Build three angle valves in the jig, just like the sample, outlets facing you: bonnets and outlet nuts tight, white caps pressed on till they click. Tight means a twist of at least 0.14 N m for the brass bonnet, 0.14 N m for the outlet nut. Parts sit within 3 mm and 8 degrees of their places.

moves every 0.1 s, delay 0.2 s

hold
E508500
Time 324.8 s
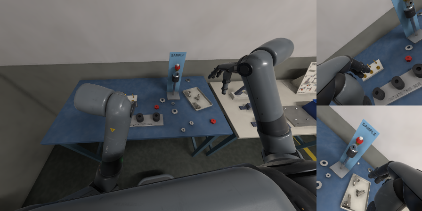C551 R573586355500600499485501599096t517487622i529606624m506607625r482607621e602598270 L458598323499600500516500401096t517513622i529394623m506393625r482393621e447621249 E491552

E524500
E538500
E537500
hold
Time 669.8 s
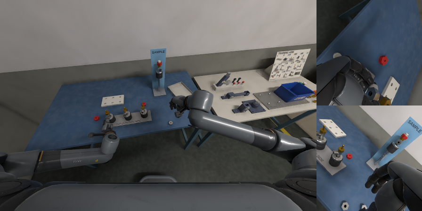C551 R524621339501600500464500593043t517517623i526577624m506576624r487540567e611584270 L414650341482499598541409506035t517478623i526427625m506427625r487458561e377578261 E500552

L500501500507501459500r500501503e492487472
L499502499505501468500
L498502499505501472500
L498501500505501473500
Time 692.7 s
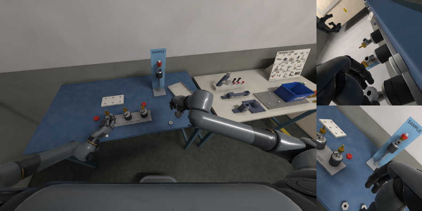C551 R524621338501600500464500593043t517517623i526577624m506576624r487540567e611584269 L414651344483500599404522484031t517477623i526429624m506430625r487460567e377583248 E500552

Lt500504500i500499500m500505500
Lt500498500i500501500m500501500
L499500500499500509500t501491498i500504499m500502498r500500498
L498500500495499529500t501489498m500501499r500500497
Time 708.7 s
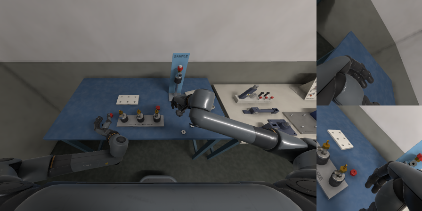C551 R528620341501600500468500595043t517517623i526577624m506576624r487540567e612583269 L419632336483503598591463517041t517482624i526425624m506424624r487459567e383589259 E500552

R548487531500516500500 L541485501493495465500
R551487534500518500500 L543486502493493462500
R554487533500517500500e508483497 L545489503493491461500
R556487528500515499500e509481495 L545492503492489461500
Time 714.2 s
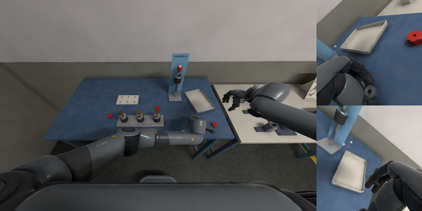C551 R600617347501600500502500600043t516517623i526577624m506576624r487540567e625548238 L558669340499600501475501403030t517476624i526429625m506430625r487459567e468600289 E500552

Lt501491497i500502499m500502498r500500497
Lt502484495i500504498m500504497
Lt501486495r500500497
Lt501485496i499509498m500509497r500500497
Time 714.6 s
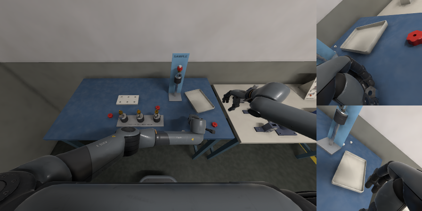C551 R600617347501600500502500600043t516517623i526577624m506576624r487540567e625548238 L558669341499600501475501403023t517472624i525433624m506434625r487459566e468600289 E500552

Lt501486496r500500497
Lr500500497
L500499500r500500497
L499491500e497495508
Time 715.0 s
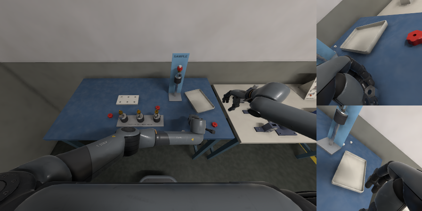C551 R600617347501600500502500600043t516517623i526577624m506576624r487540567e625548238 L558669340500600501475501403021t517471623i525434625m506434624r487459562e468600289 E500552

L499483500501501500500r500499497e492492514
L498479497505510501500e482496513
L496478493509521502500
L490481489514530503500r500499499
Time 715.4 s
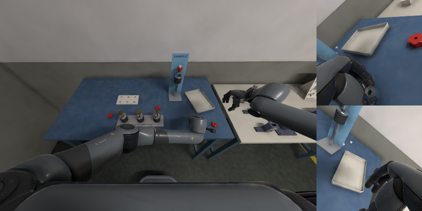C551 R600617347501600500502500600043t516517623i526577624m506576624r487540567e625548238 L558665341500600502474501403020t517471623i525434625m506434624r487459559e466598292 E500552

L484486487517536505500
L475491486520538509500e453483520
L467494486522537512500e454477519
L461497485522535515500e456473516
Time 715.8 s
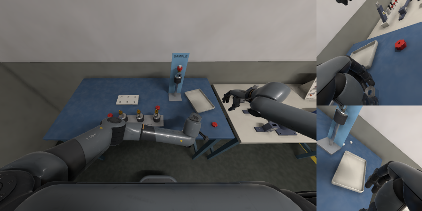C551 R600617347501600500502500600043t516517623i526577624m506576624r487540567e625548238 L554657337499598522437517424020t517471623i525434625m506434624r486458557e450596299 E500552

L458498485522533517500e461470514
L456499486522530520500e468467513
L454500486522528522500e474465512
L454500487522526525500e481463512
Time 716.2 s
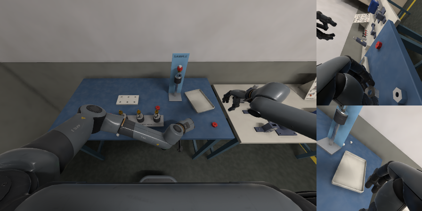C551 R600617347501600500502500600043t516517623i526577624m506576624r487540567e625548238 L538654331500584554405517474020t517471623i525434625m506434624r486458557e432585306 E500552

L453500490521524527500e489460512
L452500492520522530500
L451500494519520532500
L451500497517518533500e494476503
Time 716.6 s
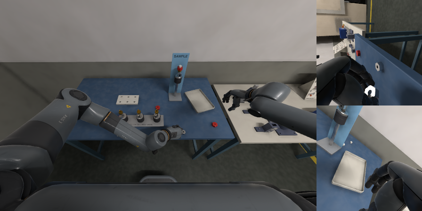C551 R600617347501600500502500600043t516517623i526577624m506576624r487540567e625548238 L518653326501561579403483514020t517471623i525434625m506434624r486458557e423569311 E500552

L450499500516516535500e484491496
L449498503514514536500e479496493
L448498506512512537500e478500491
L449498510510511537500e477503489
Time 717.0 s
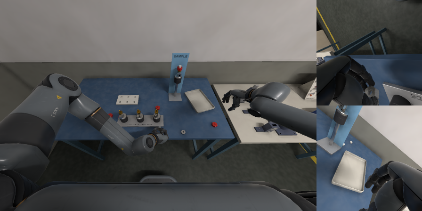C551 R600617347501600500502500600043t516517623i526577624m506576624r487540567e625548238 L497652325502538593430435528020t517471623i525434625m506434624r486458557e418558312 E500552

L451498512509509537500e478507488
L457497515507507533500e481508488
L466498517505505526500e486507490
L480500520504502515500e490506493
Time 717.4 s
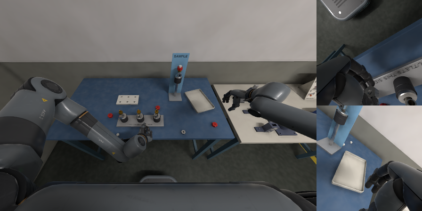C551 R600617347501600500502500600043t516517623i526577624m506576624r487540567e625547238 L475650329502523597479405523020t517471623i525434625m506434624r486458557e408559307 E500552

L493500521e496503497
L499500513
hold
hold
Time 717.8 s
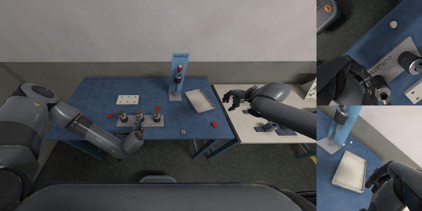C551 R600617347501600500502500600043t516517623i526577624m506576624r487540567e626547238 L466649338501518598504402518020t517471623i525434625m506434624r486458557e404561304 E500552

hold
L497500501499504500500e491499494
L494500502498508501500e482498488
L493500502498510501500e482494488
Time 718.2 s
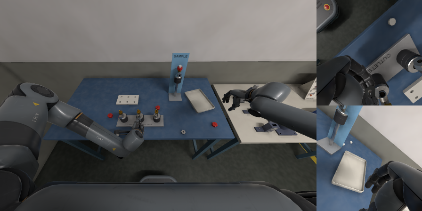C551 R600617347501600500502500600043t516517623i526577624m506576624r487540567e625547238 L466649339501517598504402517020t517471623i525434625m506434624r486458557e404560304 E500552

L494500502498511500500e482493487
L494500502499511500500e480496484
L493500502500510500500e483495486
L493500503500510500500e485496486
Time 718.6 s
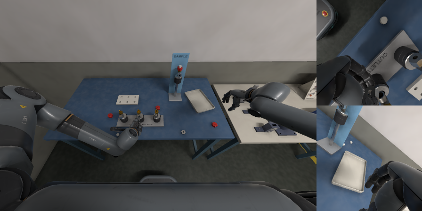C551 R600617347501600500502500600043t516517623i526577624m506576624r487540567e625548238 L464649339515521597508402520020t517471623i525434625m506434624r486458557e396559299 E500552

L494500503501510500500e484498484
L493500502501510500500e486497485
L494500502501510500500
L497500503501506500500
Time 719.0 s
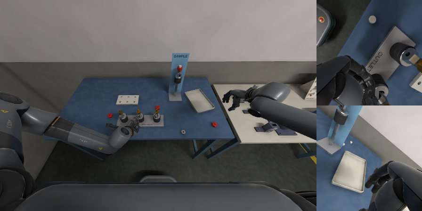C551 R600617347501600500502500600043t516517623i526577624m506576624r487540567e625547238 L461649340529520593511402518020t517471623i525434625m506434624r486458557e389558293 E500552

L500500504
L501500503
hold
L500499500
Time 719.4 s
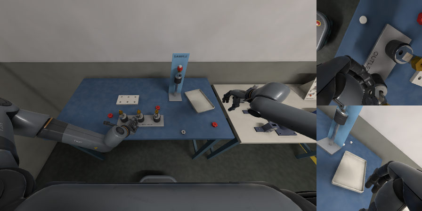C551 R600617347501600500502500600043t516517623i526577624m506576624r487540567e626548238 L460650342538519591513402516020t517471623i525434625m506434624r486458557e387556290 E500552

hold
L500500500
L501500502500500499500
L502500504
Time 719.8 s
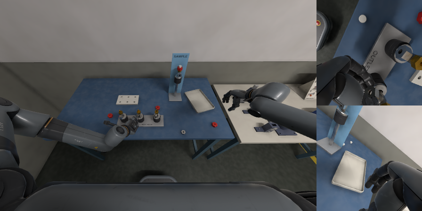C551 R600617347501600500502500600043t516517623i526577624m506576624r487540567e625548238 L460649342538519591513402516020t517471623i525434625m506434624r486458557e387556290 E500552

L502500503
L502500502501500500500
L501501502502500499500
L500501502504500498500
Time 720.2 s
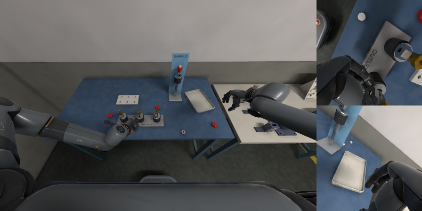C551 R600617347501600500502500600043t516517623i526577624m506576624r487540567e625548238 L461650343538519591512402516020t517471623i525434625m506434624r486458557e387556291 E500552

L500502503507500497500
L501503502510500496500
L501503502509500497500
L501502502506500498500
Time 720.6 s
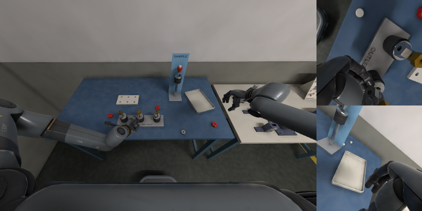C551 R600617347501600500502500600043t516517623i526577624m506576624r487540567e625548238 L461650344538512592509401509020t517471623i525434625m506434624r486458557e387560290 E500552

L501500502503500499500
hold
hold
L500500500
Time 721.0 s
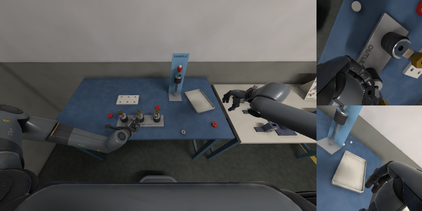C551 R600617347501600500502500600043t516517623i526577624m506576624r487540567e625548238 L462650345538502592506400500020t517471623i525434625m506434624r486458557e387564289 E500552

L501500501501498502500
L506499501504489514500e514524507
L512499499505478528500e533547514
L512501497505476537500m500506498
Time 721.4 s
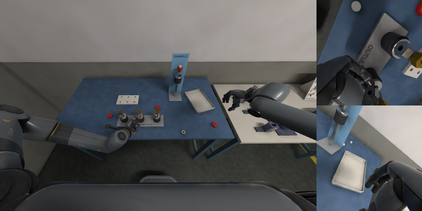C551 R600617347501600500502500600043t516517623i526577624m506576624r487540567e626548238 L462650345537502593507400499020t517471623i525434625m506435624r486458557e388565289 E500552

L511502497505480541500
L508502498504487543500
L504501498502494542500
L500500499500498530500
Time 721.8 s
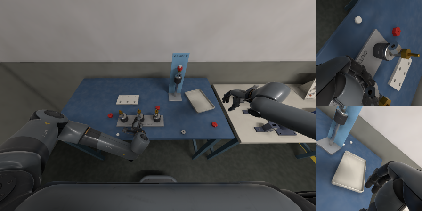C551 R600617347501600500502500600043t516517623i526577624m506576624r487540567e625547238 L465650345506503600554416499020t517471623i525434625m506435624r486458557e406583297 E500552

L499500499500499513500
hold
hold
Lt501487497
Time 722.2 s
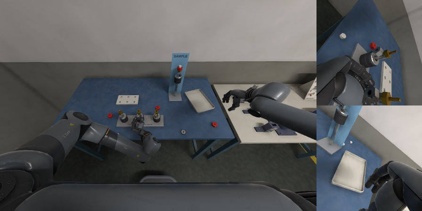C551 R600617347501600500502500600043t516517623i526577624m506576624r487540567e625547238 L465650344500502600584446501020t517471623i525434625m506435624r486458557e419589299 E500552

L500500499t500494499i500504499m500503499
Lt500501500i500499500m500499500
L500500498500500496500
L500500497500500478500t500501500i500498500m500498500
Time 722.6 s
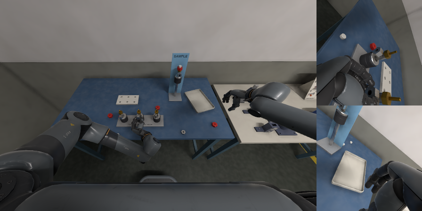C551 R600617347501600500502500600043t516517623i526577624m506576624r487540567e625547238 L465650344499502600584446502021t517472624i525434625m506434624r486458557e419589299 E500552

L499500495501500459500t500502500i500498500m500498500
L498500494502500451500t500504500i500496500m500497500
L498500495502500449500t500506500i500495500m500495500r500501504
L499500496501500448500r500502506e456481476
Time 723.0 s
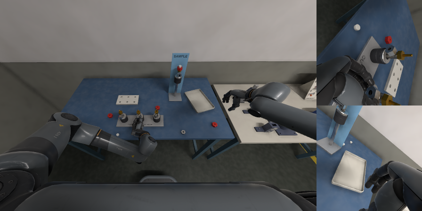C551 R600617347501600500502500600043t516517623i526577624m506576624r487540567e625547238 L465650343500501600555417501026t517474624i525431625m506432625r486458557e411587297 E500552

L499500498501501448500r500502507e460481473
L500500500501501448500r500501505
L500500500501501449500r500500504
L500500500501501454500e476502461
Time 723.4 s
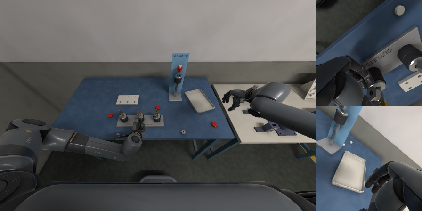C551 R600617347501600500502500600043t516517623i526577624m506576624r487540567e625547238 L465650342500499600480402499036t517479624i526427625m506427625r487460563e393581287 E500552

L499501499501502460500r500500502e483512458
L498501499501502464500e490515461
L498502500500501465500e496512474
L498503501500501466500
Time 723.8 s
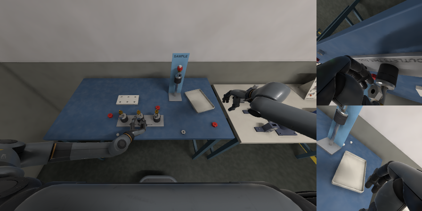C551 R600617347501600500502500600043t516517623i526577624m506576624r487540567e625547238 L466650342500498600424435499036t517479624i526427625m506427625r487460566e383582270 E500552

L499503502500501464500
L500501503500501457500
L501500504500501451500
L501501504500500449500
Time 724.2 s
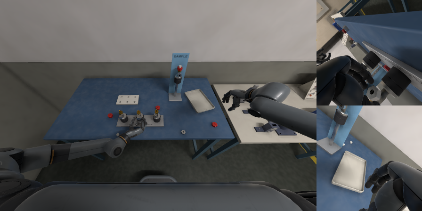C551 R600617347501600500502500600043t516517623i526577624m506576624r487540567e625547238 L465651342500499600401485500036t517479624i526427625m506427625r487460567e382585265 E500552

L501500503500500455500
L500500501501500474500
hold
hold
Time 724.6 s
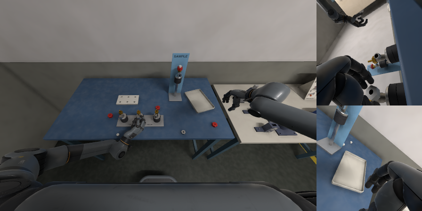C551 R600617347501600500502500600043t516517623i526577624m506576624r487540567e625547238 L465651343501499600414551501036t517479624i526427625m506427625r487460567e391595268 E500552

hold
L500500501t500496500i500504500m500504500
Lt500495500i499510500m500510500
L501500501t500495500i499505500m500505500
Lt500495500i499506500m500506500
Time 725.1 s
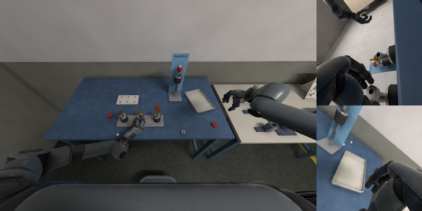C551 R600617347501600500502500600043t516517623i526577624m506576624r487540567e625547238 L465651344500499600415553501035t517479624i526427625m506427625r487460567e392597268 E500552

Lt500496500i500499500m500503500
L499500500500500503500t500499499i500503499m500501499
L499500500500500521500t501495498i500505498m500502498r500500498
L499500501499500541500t501491497i499507498m500504498r500500497
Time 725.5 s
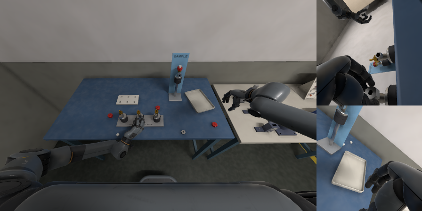C551 R600617347501600500502500600043t516517623i526577624m506576624r487540567e625547238 L465651344500499600415553501023t517474624i525433625m506435625r487460567e392597268 E500552

L499499500499500550500t501489498m500505499
L499499499500500551500t500488498i500505499m500505499r500500497
L500499499500501544500t500488497i500506499m500506498r500500497e488488491
L500499499500501536500t500488496i499507498
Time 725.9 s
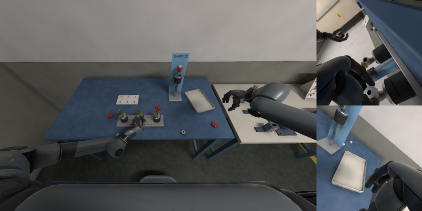C551 R600617347501600500502500600043t516517623i526577624m506576624r487540567e625547238 L465651344500499600400504500020t518472623i525436624m506436624r487460564e385588267 E500552

L500498499500500533500t499486496i499509498m500508497r500500497e498501492
L500498499500500532500
L500498500500500531500e503500507
L500499499500500531500r500499497
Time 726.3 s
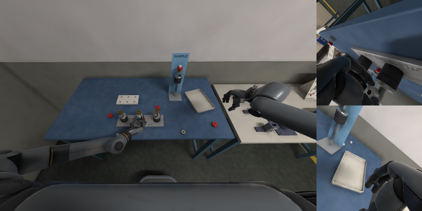C551 R600617347501600500502500600043t516517623i526577624m506576624r487540567e625547238 L465651344501499600415448500019t518471623i525435624m506436624r487460561e382586263 E500552

L500499500501500536500
L500500500501499545500
L500500499500499551500
L500499499499499553500m500509497r500498499
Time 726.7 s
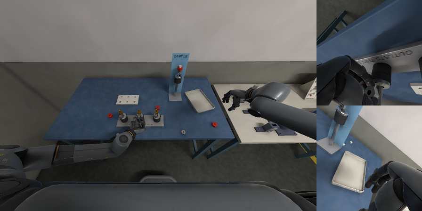C551 R600617347501600500502500600043t516517623i526577624m506576624r487540567e625547238 L465650344502499600450414500019t517471623i525436625m506436624r487459558e384586269 E500552

L500499499500499553500e538516532
L500500500500499553500
L500499500500499552500
L501499500501499552500
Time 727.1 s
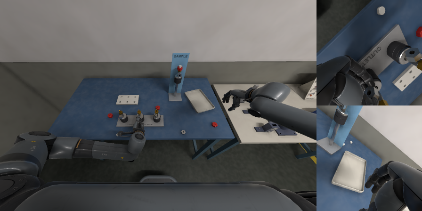C551 R600617347501600500502500600043t516517623i526577624m506576624r487540567e625547238 L465651344502500600524403499019t516472623i525437625m506436625r486457556e397591282 E500552

L501499500501499541500
L500499500501499520500
hold
hold
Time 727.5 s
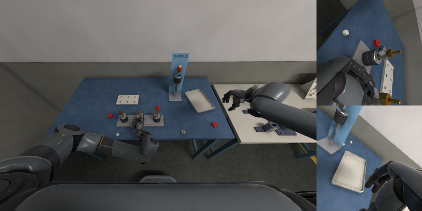C551 R600617347501600500502500600043t516517623i526577624m506576624r487540567e625547238 L465650344502500600582443499019t517472623i525437624m506436625r486457556e413597290 E500552

L500500499t501489498i500505499m500506498
Lt500496499i500502499m500502499
Lt500501500i500499500m500499500
L500499499500500496500t500501500i500499500m500499500
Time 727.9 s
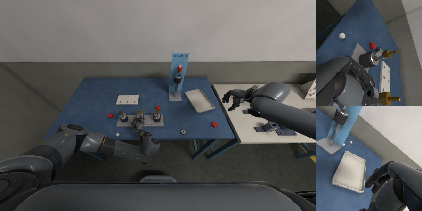C551 R600617347501600500502500600043t516517623i526577624m506576624r487540567e625547238 L465651344501500600585447499019t517472623i525437625m506436625r486457556e414597290 E500552

L500500497500500478500t500502500i500498500m500498500
L499500496500500459500t500502500i500498500m500498500
L498499495500500451500t500506500i501493500m500493500r500501502
L499499495500500449500t500506500i501492500r500501505
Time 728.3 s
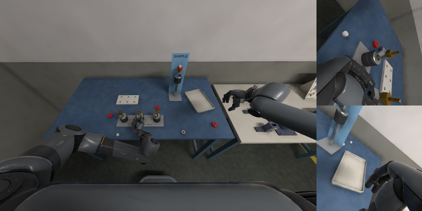C551 R600617347501600500502500600043t516517623i526577624m506576624r487540567e625547238 L465651344501500600576435499023t517474624i525435625m506434625r486457556e411597289 E500552

L499499497500500448500i501494500m500495499r500501505e460479477
L499499499501500448500t500501500r500501505
L500500500501501449500r500501505
L500500500501501450500r500501504
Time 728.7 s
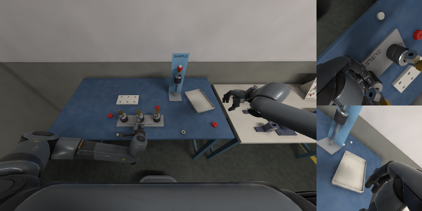C551 R600617347501600500502500600043t516517623i526577624m506576624r487540567e625547238 L465650342501500600510400500036t516480623i526427625m506428625r487458560e394590280 E500552

L499500500500501457500r500501503
L498501499500502465500r500501502
L499501500501501469500
L499502500500501469500
